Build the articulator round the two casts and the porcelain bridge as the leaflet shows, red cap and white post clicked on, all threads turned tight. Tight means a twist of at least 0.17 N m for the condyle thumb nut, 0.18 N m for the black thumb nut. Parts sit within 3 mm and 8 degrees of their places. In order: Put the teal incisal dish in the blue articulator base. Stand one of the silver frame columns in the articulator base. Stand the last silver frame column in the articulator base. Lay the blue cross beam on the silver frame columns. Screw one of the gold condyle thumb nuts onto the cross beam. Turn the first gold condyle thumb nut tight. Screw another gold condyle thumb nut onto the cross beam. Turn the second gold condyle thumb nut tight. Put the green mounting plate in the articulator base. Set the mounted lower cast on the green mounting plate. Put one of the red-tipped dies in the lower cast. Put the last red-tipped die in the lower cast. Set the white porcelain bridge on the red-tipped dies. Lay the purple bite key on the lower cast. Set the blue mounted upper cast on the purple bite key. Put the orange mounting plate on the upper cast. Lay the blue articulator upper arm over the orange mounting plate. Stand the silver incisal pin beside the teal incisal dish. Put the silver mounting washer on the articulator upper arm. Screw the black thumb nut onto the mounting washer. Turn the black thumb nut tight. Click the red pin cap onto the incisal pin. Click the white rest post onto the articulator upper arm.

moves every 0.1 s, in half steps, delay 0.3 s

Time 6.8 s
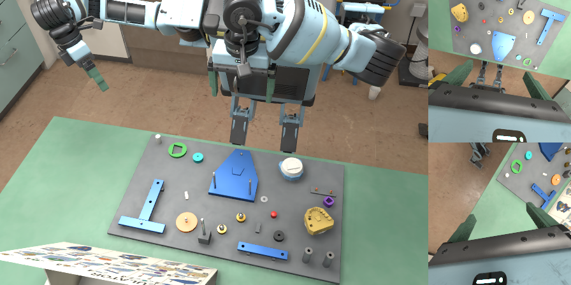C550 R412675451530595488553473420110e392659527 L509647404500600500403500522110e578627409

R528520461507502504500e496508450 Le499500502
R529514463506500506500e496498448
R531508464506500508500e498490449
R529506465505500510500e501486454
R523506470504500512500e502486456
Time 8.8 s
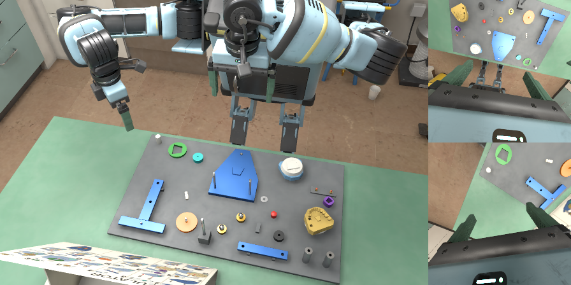C550 R430682427500600500552500415110e393653490 L509647404500600500403500522110e578627409

hold
L499500497499500502500
L497502495497502503500
L495502490495504503500
L492502485492506504500
L490502480487508506500
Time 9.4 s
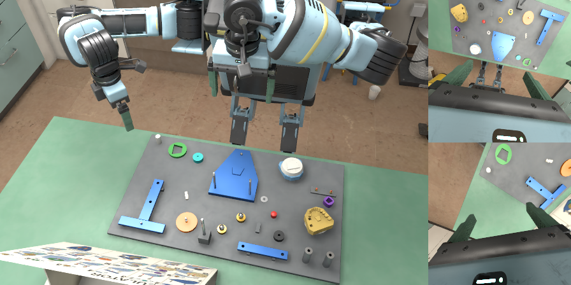C550 R430682427500600500552500415110e393653490 L509647404499600500403499522110e578627409

L490502473485512508500
L488502468482514509500
L485502463478516509500
L483498456474520508500
L483494452470522509500
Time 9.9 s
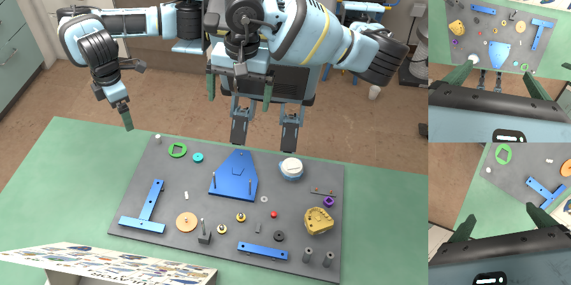C550 R430682427500600500552500415110e393653490 L506647399493599490405497531110e579627408

L482492447466524507500e517498499
Re500496500 L481486445460528505500e521496501
L482480441456532504500e517494499
L482470441453534501500
L480468440448536497500
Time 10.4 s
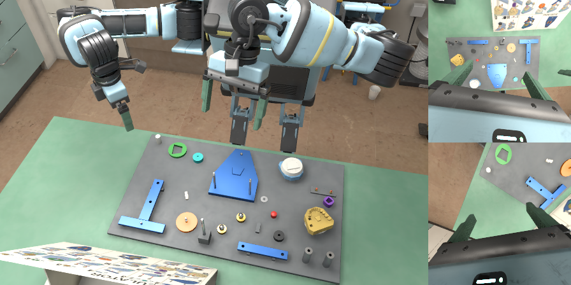C550 R430682427500600500552500415110e393653490 L502646386482592466413501549110e582627408

L479460442443538493500
L479454444438540490500
L481446451433542486500
L480438459429542480500
L479434470424542474500
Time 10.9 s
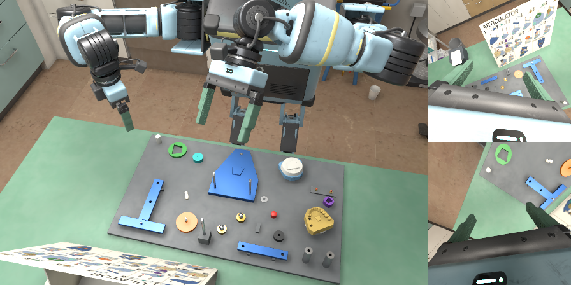C550 R429682427500600500552500415110e393653490 L496637370467569435434532568110e587627407

L477430482420542469500
L477426494414542467500e530502498
L476424509412540468500e533506496
L478428522414540469500e537506498
L482434534419538472500e538504500
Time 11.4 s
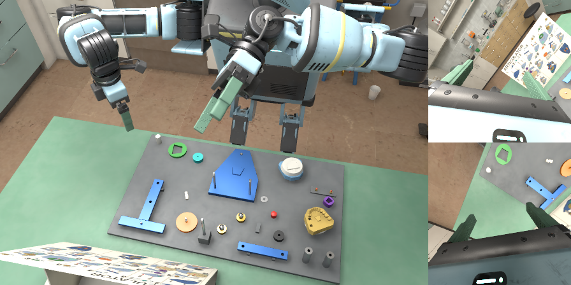C550 R429682427500600500552500415110e393653490 L490620362447525419473586544110e594626407

L488444542425536477500e540504501
L492458550431536481500e542504501
L497470558433536479500
L502488562434534476500
L505502565434534476500
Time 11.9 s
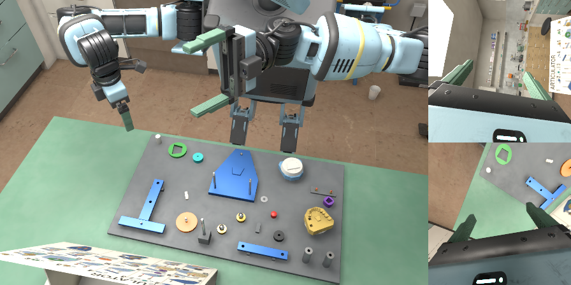C550 R429682427500600500552500415110e393653490 L486602370422485439502596474110e603626407

L509518566435534474500
L516534565434532469500
L523550563437532468500
L531564559438532466500
L537578553438530464500
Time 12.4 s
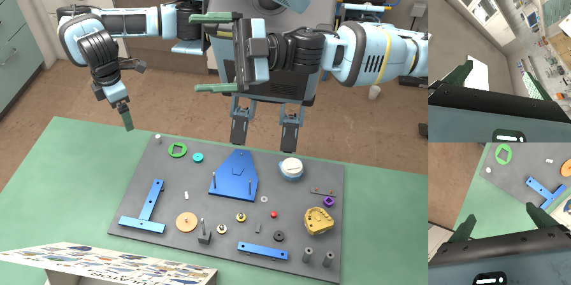C550 R429682427500600500552500415110e393652490 L487602387404480479504561421110e614628408

L543584542441530463500e537508510
L549592536444530460500e535514508
L559598524448528459500e535512510
L566598516450528460500
L573602510453528459500
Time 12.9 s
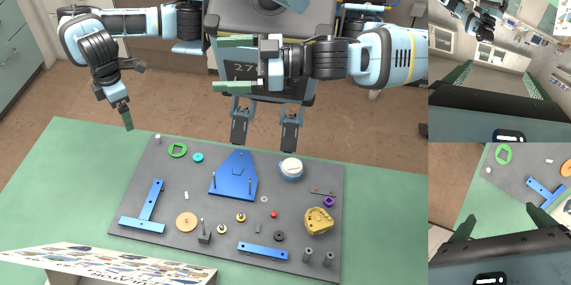C550 R430682427500600500552500415110e393653490 L497622401401510511489508401110e625629411

L579598504457526458500
L586596495460524457500
L588588490464524456500e526508511
L591582487466522457500e525514508
L592574483470520458500
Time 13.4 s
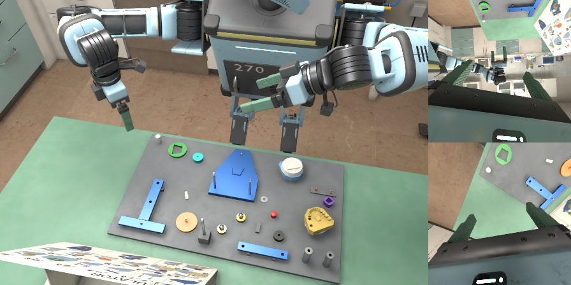C550 R430682427500600500552500415110e393653490 L516648404417552520462474411110e634632415

L593566481474520459500
L591556480477518461500
L591550482481516462500
L586540483484514465500
L582534483486512466500
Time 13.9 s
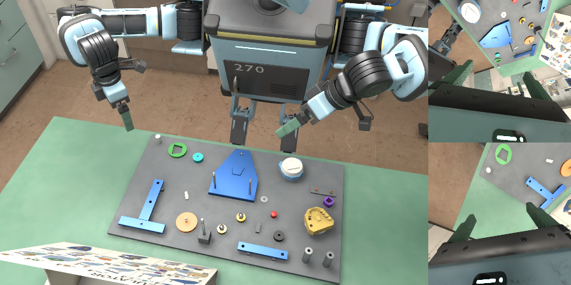C550 R430682427500600500552500415110e393653490 L541669399447584514435470430110e642635418

L577528484488510468500
L568522487489508471500
L563516490492508474500e511512504
L556514491493508477500e509510503
L549512491494506479500e507504504
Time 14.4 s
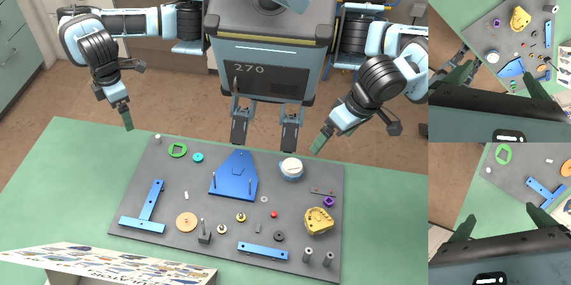C550 R430682427500600500552500415110e393653490 L564679394476597506420484442110e647636421

L541508493496504482500e505502504
L534504494496502486500
L525502496497502490500
L518502498498502493500
L509502499
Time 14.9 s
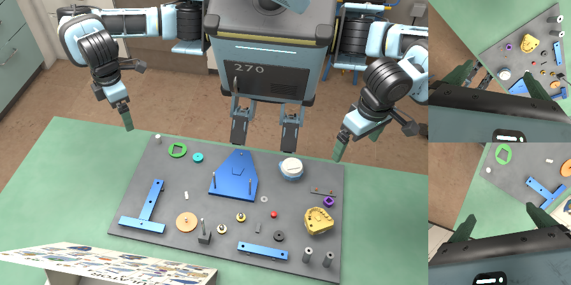C550 R430682427500600500552500415110e393653490 L577682392496600501415497447110e650638423

L502500501501500498500
L500500500
hold
hold
R511508499
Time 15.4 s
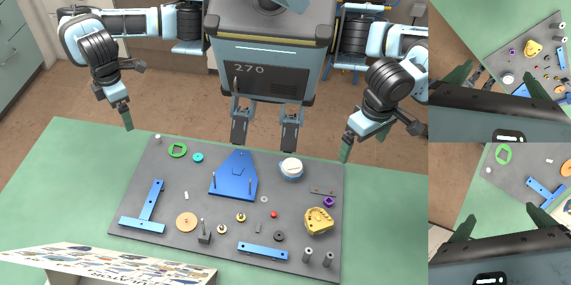C550 R430682427500600500552500415110e393653490 L580682392500600500415500448110e650639423

R523520499500500500460
R545540498500500500460
R562554498500500500460
R575564498500500500460
R580570500500500500473
R582572500e517510451
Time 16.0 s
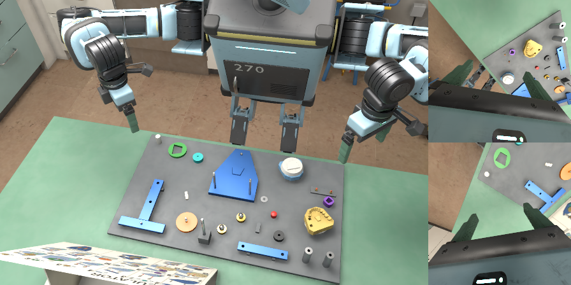C550 R435687427500600500552500415092e393653488 L580682392500600500415500448110e650639423

R583572499e521512444
R583572499e524514441
R583572499499502497500
R577564499498502499500
R568560500
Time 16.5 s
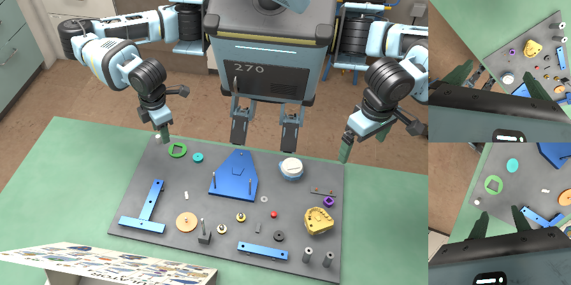C550 R456705426499600500552500415050e397657476 L580682392500600500415500448110e650638423

R551544498
R532526498
R515512501
R504504501
hold
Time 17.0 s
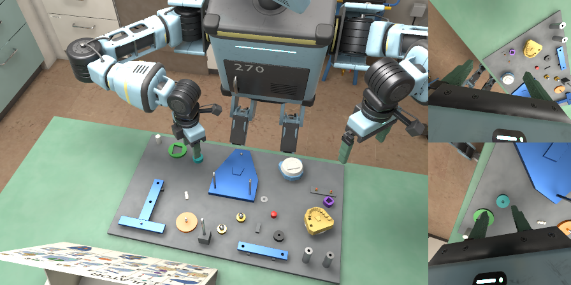C550 R475722426499600499551500414050e406663460 L581682392500600500415500448110e650638423

hold
hold
R501508498
R503518497500498500500
R504528495
R502532494
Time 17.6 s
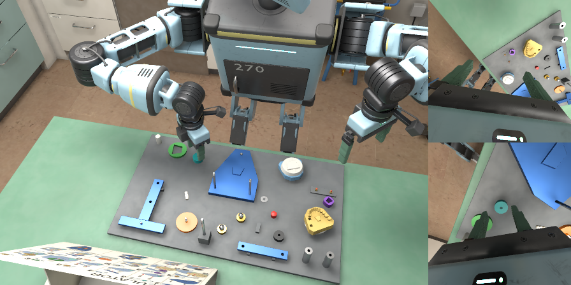C550 R477723426500600499551499414050e407664459 L581682392500600500415500448110e650638423

R501526498
R500514500
R500506500
hold
hold
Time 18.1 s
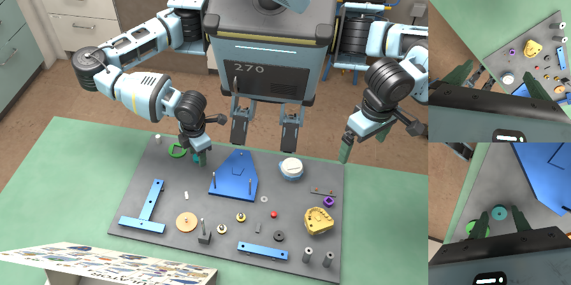C550 R477730425500600499552499415050e408667458 L581682392500600500415500448110e650638423

R500500500500500500476
hold
hold
hold
hold
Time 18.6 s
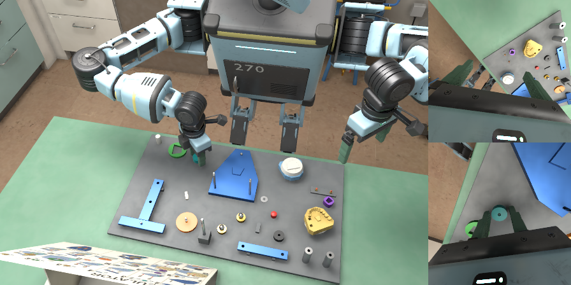C550 R477731425500600499552499415033e408668458 L581682392500600500415500448110e650638423

R500500500500500500493
R500500500500500500504
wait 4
R500498500
R502494501e501488498
R510486501
R523482499
R546480501
R569480502
R585480504
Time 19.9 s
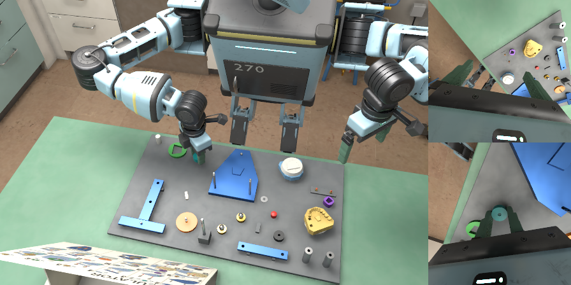C550 R478729425500600499552499415031e408666457 L580682392500600500415500448110e650638423

R596484503
R592490504
R581494504e571494452
R558500503e551494469
R537502502
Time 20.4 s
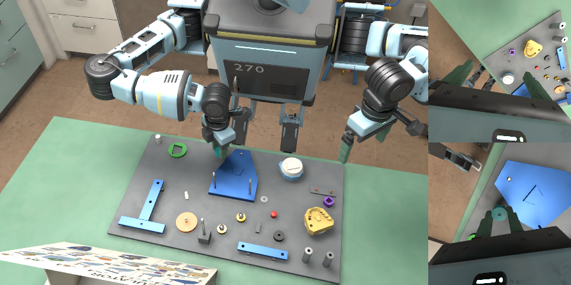C550 R497724425499600499552500415031e422664443 L581682392500600500415500448110e650638423

R516502501
hold
hold
hold
hold
